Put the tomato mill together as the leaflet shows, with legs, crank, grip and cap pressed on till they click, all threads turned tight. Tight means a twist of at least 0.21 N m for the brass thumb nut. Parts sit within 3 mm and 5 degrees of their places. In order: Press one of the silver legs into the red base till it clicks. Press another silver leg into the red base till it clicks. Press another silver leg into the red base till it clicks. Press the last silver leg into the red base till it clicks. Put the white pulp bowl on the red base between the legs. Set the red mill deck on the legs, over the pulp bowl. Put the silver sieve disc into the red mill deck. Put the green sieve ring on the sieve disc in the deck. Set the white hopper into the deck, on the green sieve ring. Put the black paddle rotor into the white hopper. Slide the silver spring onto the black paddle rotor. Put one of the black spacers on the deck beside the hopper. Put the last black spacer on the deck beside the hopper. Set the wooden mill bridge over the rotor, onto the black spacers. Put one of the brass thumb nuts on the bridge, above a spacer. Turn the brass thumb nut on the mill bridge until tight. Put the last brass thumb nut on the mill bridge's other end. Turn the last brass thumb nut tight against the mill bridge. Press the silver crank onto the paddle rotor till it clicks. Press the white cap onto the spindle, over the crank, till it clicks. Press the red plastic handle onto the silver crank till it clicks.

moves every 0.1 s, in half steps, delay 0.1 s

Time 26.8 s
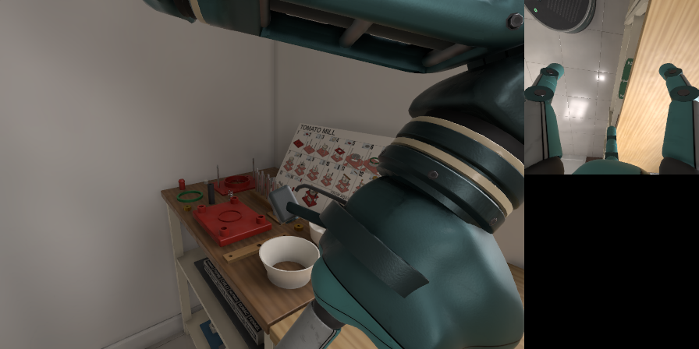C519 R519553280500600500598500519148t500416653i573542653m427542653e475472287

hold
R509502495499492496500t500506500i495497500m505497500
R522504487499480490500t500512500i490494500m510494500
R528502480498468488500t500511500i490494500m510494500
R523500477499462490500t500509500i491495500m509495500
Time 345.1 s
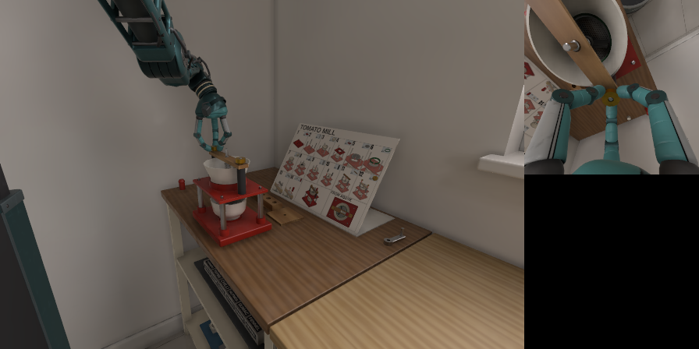C519 R463548458500600500412500548024t500479651i516509651m482511652e450486401

R500500502500450500500t500499499i501500499m499501499
R500500500500408500500t500495500i504503500m496502500
R500500498500386500500t500493501i507504500m495503501
R501500496500380498500t500493502i508505501m495503501
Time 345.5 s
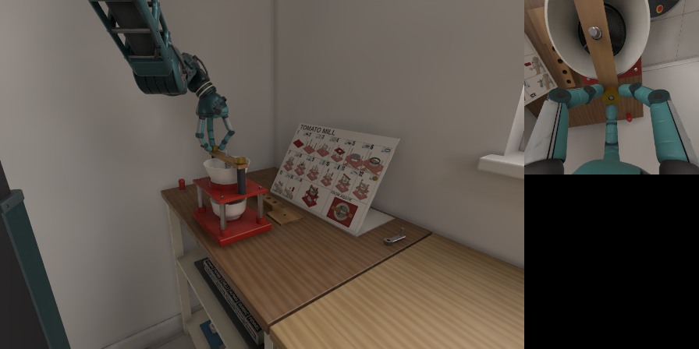C519 R463548459499600500400499494032t500475651i520512651m479512651e449498392

R501500496500378498500t500497502i505503502
R501500496500378500500t500501501i500500502m501499501
R502500498502380500500t500507501i493496501m506496501
R504500499502388500500t500503500i498499500m501499500
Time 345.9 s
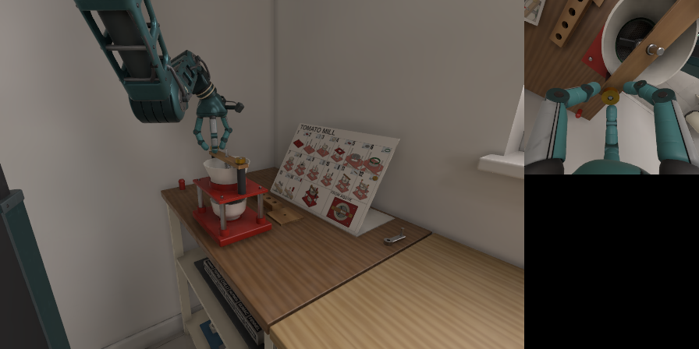C519 R463548458500600500442500419036t500474653i523513653m478513653e453509381

R502500500502428500500t500511496i487492494m513493494
R502500500t500503500i497498500m503498500
Rt500504501i497498501m500500501
R500500498498510500500t500506497i494496497m508495496
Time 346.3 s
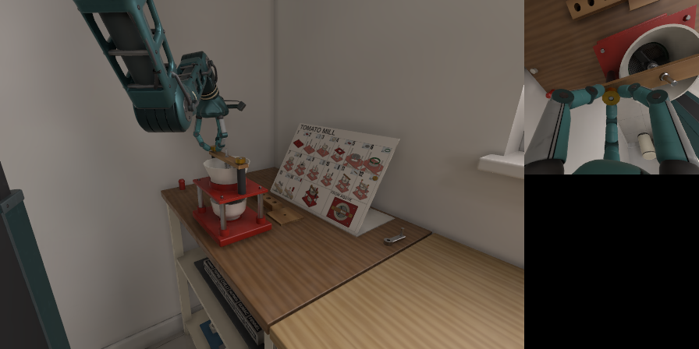C519 R463548458500600501470501404025t500479652i517510651m482510652e455511378

R500502498498550500500t500520489i476486484m526485483
R500502498498594500500t500531479i465480469m537478468
R500500500500616500500t500531479i465480469m537479467
R500498500500620500500t500531479i464479468m537479467
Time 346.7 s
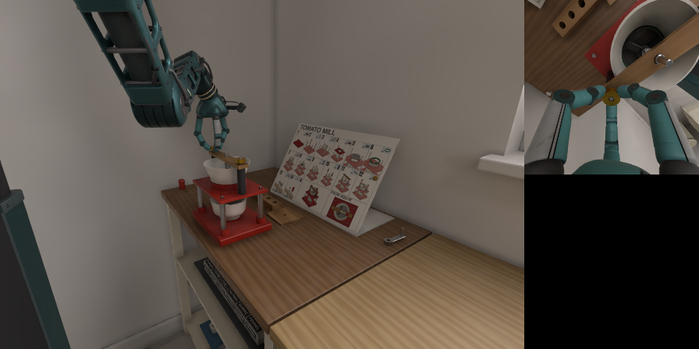C519 R463548458499600500423499436020t500482650i515509650m484509650e452507383

R500498500500620500500
R500496500500622500500t500530480
R500496502500620500500
R500496502500612498500t500523486i471483478m530483478
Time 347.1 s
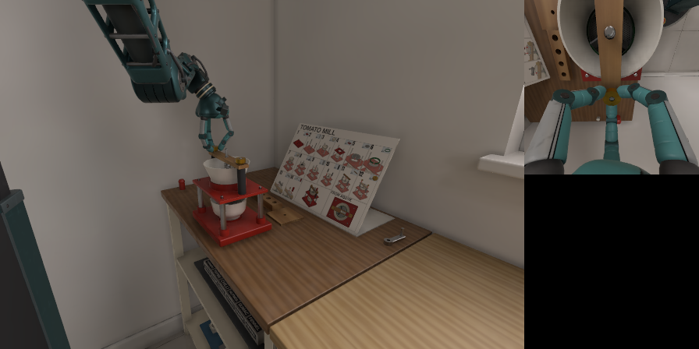C519 R463548458499600500402499519019t500482650i516509650m485509650e449494396

R500496500500572498500t500508496i489494494m511494494
R500496500t500499500i500500501m499500500
Rt500499500i501500500
R500498500500490500500t500499500i501501500m499501500
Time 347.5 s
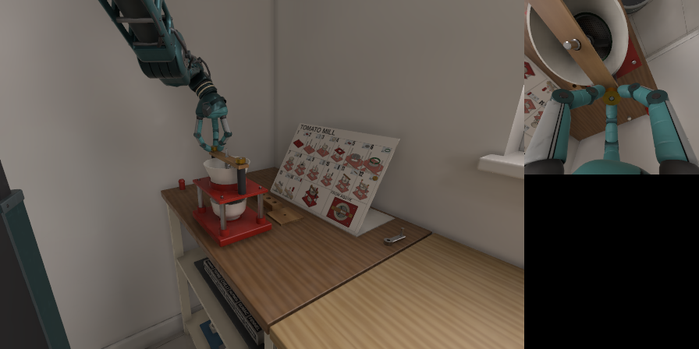C519 R463548458500600500412500548024t500479651i517510651m483510651e450486401

R500500500500450500500t500499499i501501499m499501499
R498500500500408500500t500495500i504503500m496502500
R499502496500386500500t500494501i506504500m494503501
R501500496500380500500t500494502i506504501m494503502
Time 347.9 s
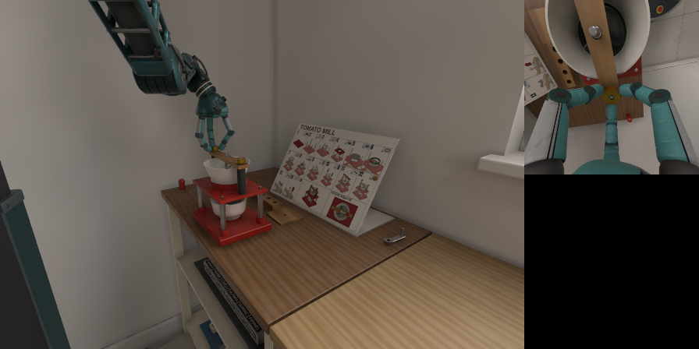C519 R463548459499600500400499495033t500475651i521512651m479512651e449498392

R503500495500378500500
R502500498502380500500t500501501i499500501m500500501
R502500498502378500500t500507501i493496501m506496501
R502500500500386500500t500503499i496498499m504498499
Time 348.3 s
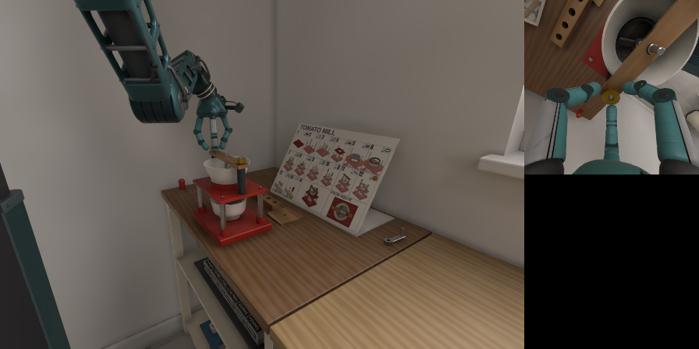C519 R463548458499600500433500426038t500473652i524514652m476514652e452507383

R502500500502428500500t500516494i481489491m520489491
Rt500504500i497499500m503498500
R502500500500498500500t500499501i504502502m497502501
R502500500498510500500t500510495i487492493m515491492
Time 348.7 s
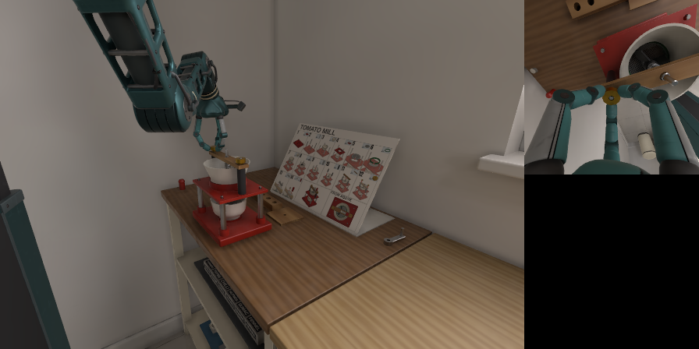C519 R463547458500600501470501405025t500479652i518511652m482511652e455511379

R500502498498550500500t500524485i470483478m532482476
R500500498500592500500t500525485i469482477m533481475
R500500500500616500500t500522488i474485482m528484480
R500498500500620500500t500525485i471483478m531482476
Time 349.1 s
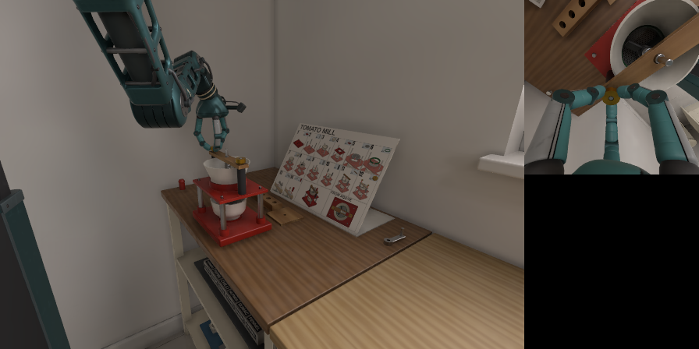C519 R463548458499600500424499435020t500481651i515509650m484509650e452508383

R500498500500622500500t500528482i468482474m535480471
R500498502500622500500t500531479i465480470m537478466
R500498502498622500500
R502498502498614500500t500524485i472484479m530483477
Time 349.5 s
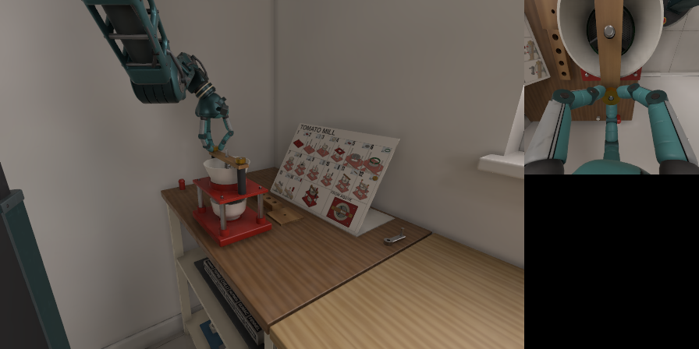C519 R463548458499600500402499519019t500481650i515509650m485509650e449494396

R502498500500570498500t500509496i489494494m511493494
R502498500500526498500t500499500i500500501m500500501
Rt500499500i501500500m499501500
R500498500500490502500t500498500i501501500m499501500
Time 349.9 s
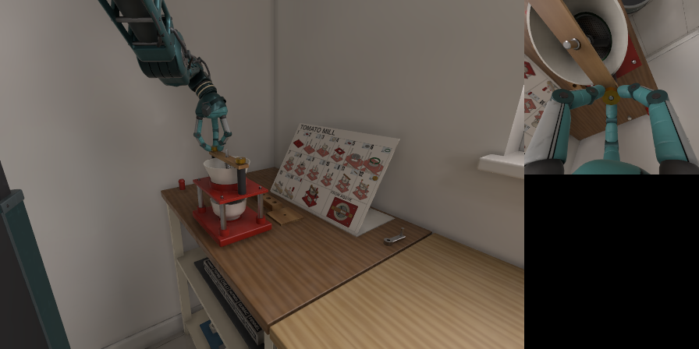C519 R463548459500600500413500549023t500479651i517510651m483510651e450486401

R500500500500450502500t500498500i501501499m499501499
R500502500500408500500t500495500i504502500m496503500
R499502496500384500500t500494501i506503501m494503501
R499500496500380500500i507504501m494503501
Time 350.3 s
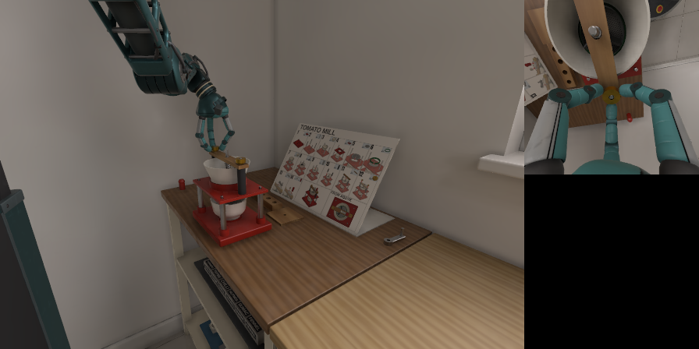C519 R463548459499600500400499505031t500475651i520512651m480512651e449494396

R501500496502380500500t500497501i505503501m496502501
R504500497502378500500t500501501i499500501m501499501
R504500497502378498500t500507501i492496501m507496501
R502500500502388498500t500510500i491495500m508495500
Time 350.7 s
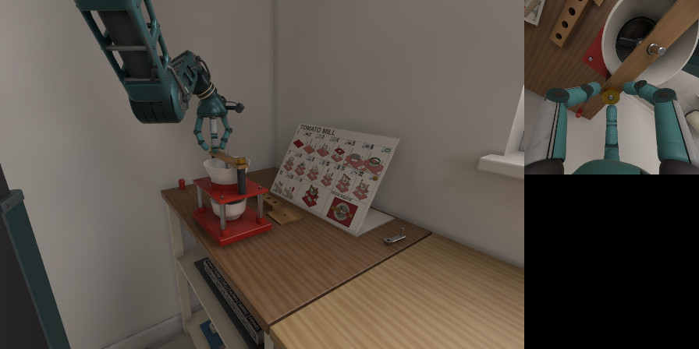C519 R463548458500600500442500419035t500474653i523513652m478513653e453509381

R502500500500428500500t500510496i489494495m512493495
Rt500502500i499499500m502499500
Rt500506498i493496497m508495497
R500498500500510500500t500520491i477487487m524486486
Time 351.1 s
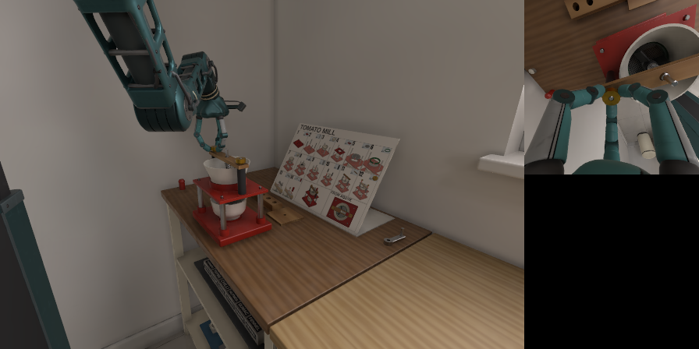C519 R463548458500600500470500405024t500480652i518510652m483510652e455511379

R500500498500550500500t500531480i463479470m537479469
R500500500500592500500t500532479i463479469m537478467
R498498500500616500500t500529482i468481475m533481473
R498498500500622500500t500527484i470483478m531482476
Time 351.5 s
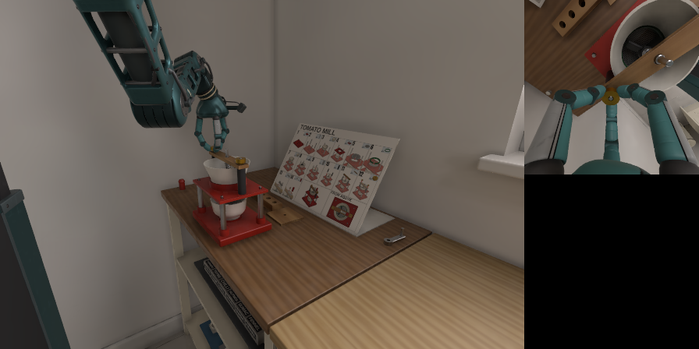C519 R463548458499600500432499427019t500481652i515509651m485509651e453509381

R500498502500622500500t500526485i472483479m530482477
R500498502500622500500t500525486i472484480m529483479
R500498502500622500500t500524486i473484481m528483479
R500498502500614500500
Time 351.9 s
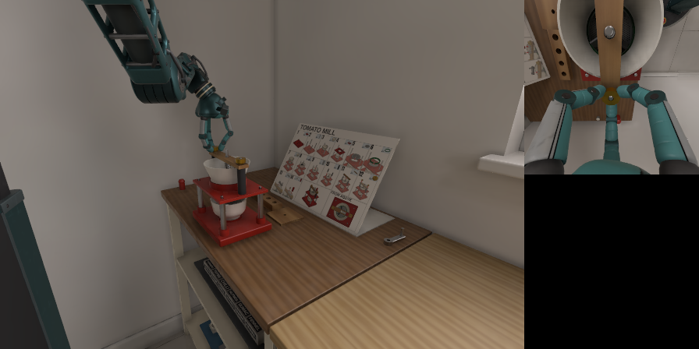C519 R463548458499600501402499519020t500481652i515509651m485509651e449494395

R502496500498572498500t500524487i474484482m527483480
Rm527483480
R502498500500504500500t500524486i474484481m527483480
hold
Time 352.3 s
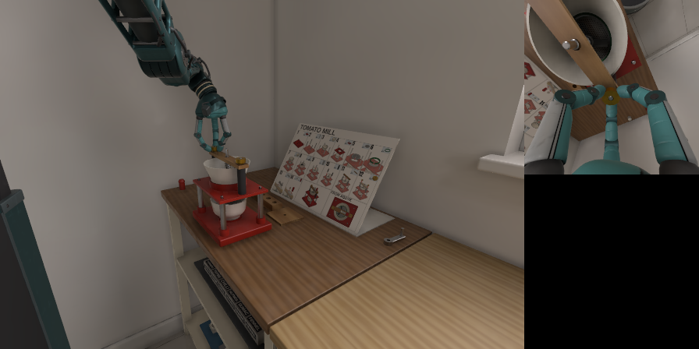C519 R463548458500600500413500549020t500481652i515509651m485509651e450486401

hold
Rt500519490i480487487m521487486
Rt500506497i493495496m508495496
R500498500500498500500t500499500i501500500m499500500
R500498500500490500500t500499500
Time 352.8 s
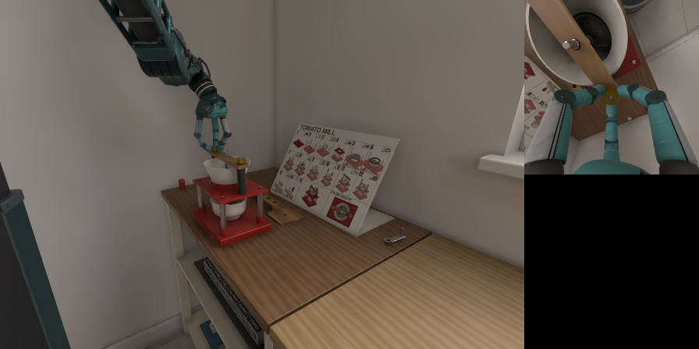C519 R463548459500600500413500548022t500480652i517510652m484509652e450486401

R500498500500450502500t500499500i501500500m499501500
R500500498500408502500t500498500i501501500m499501500
R499500496500384500500t500495500i504502500m494503500
R500500498502378498500t500492500i507504500m493504500
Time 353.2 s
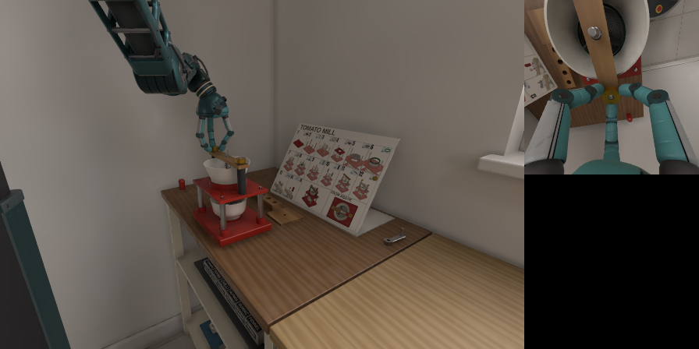C519 R463548459499600500400499506027t500477652i519511652m482510652e449494396

R502500498502378498500t500494500m494504500
R503500495500378500500t500504500i498499500m502499500
R502500498500380500500t500509500
R502500500502388500500t500510500i492495500m503498500
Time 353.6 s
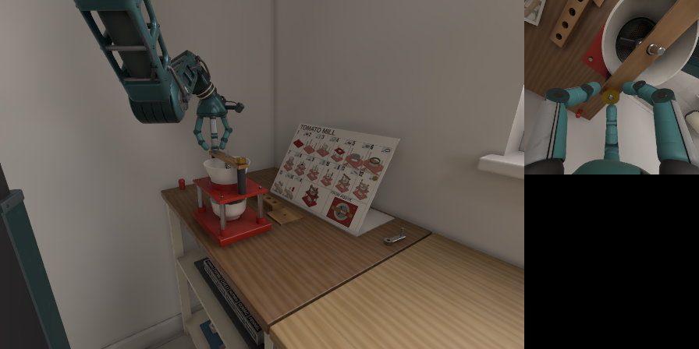C519 R463548458500600500442500419032t500476652i521512652m479512652e453509381

R502500500502430500500t500505500i496498500m503498500
R502500500500474500500t500500499i496498500m503498500
Rt500499499i501500500
R498500498500510500500t500507497i493496497m506497497
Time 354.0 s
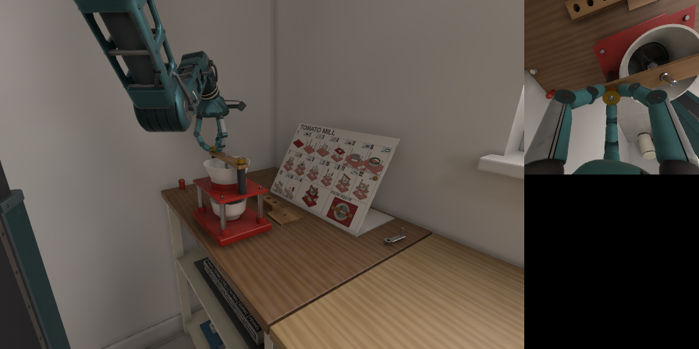C519 R463548458500600500470500405025t500479652i518510652m482510652e455511379

R500500498500550500500t500517493i481489489m517490490
R500500500498592500500t500524488i472484481m526485482
R498500500500616500500t500526486i470483478m529483479
R498500500500622500500t500528484i468481475m532482476
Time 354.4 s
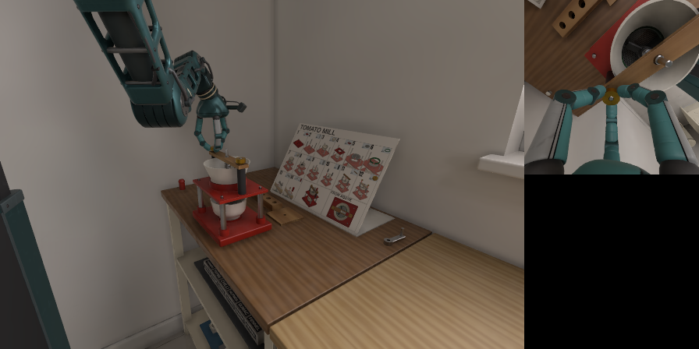C519 R463548458499600500424499435020t500482651i516509651m484509651e452508383

R498498502500622500500t500530482i466480472m534481473
R498498502500620500500t500532479i464479469m536479470
R499498504500622500500t500530481i465480471m535480472
R499498504498614500500t500523487i472484481m527484481
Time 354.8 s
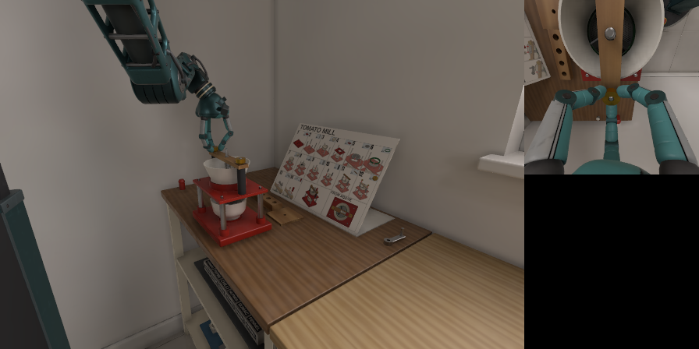C519 R463548458499600501400499507020t500482651i515509651m484509651e449499392

R500498502498572498500t500508496i490494495m510494495
Rt500499500i501500500m499500500
Rt500499500
R502498500500492502500t500499500i501501500m499501500
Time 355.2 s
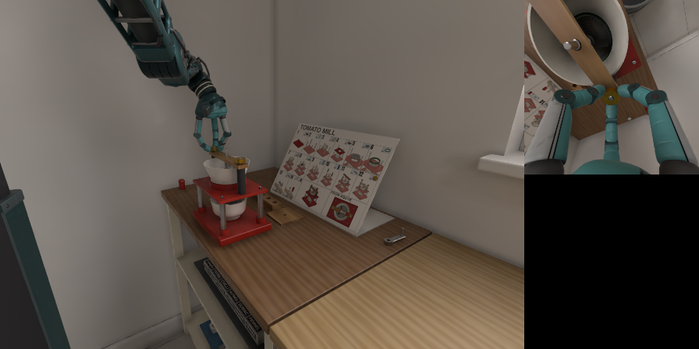C519 R463548458501600500412501548024t500480652i518510652m482510651e450486401

R500500500500452502500t500499500m498501500
R500500500500408502500t500494500i505503500m495503500
R500500498500384500500t500491500i507504500m494504501
R499500496500380498500t500492500
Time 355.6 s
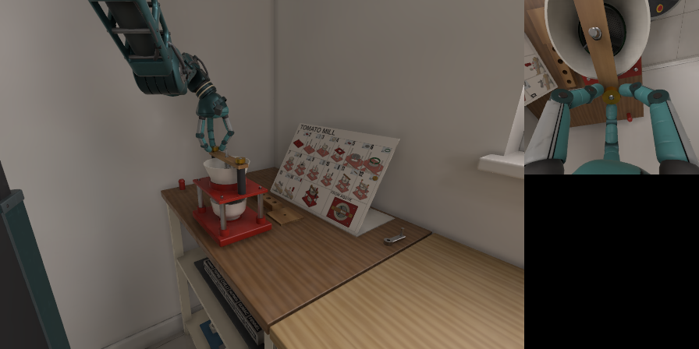C519 R463548459499600500400499494034t500474652i522513652m478513651e449499392

R499500496500378498500t500497501m497502501
R502500498500378500500t500503500i498499500m501499500
R504500497500378500500t500509500i492495500m507496500
R504500497502386500500t500504499i496498499m505497499
